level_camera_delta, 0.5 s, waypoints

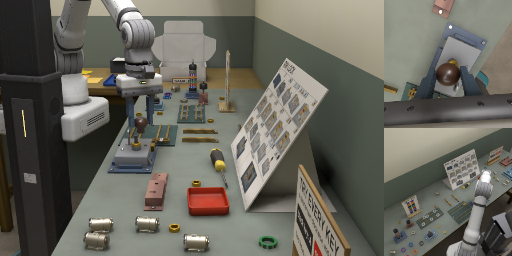R -134 333 1156, 0 100 0, -88 0 -47, 41. Base. Camera 452, 0 29 96, 100 0 0

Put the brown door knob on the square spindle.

R485504506500500500490
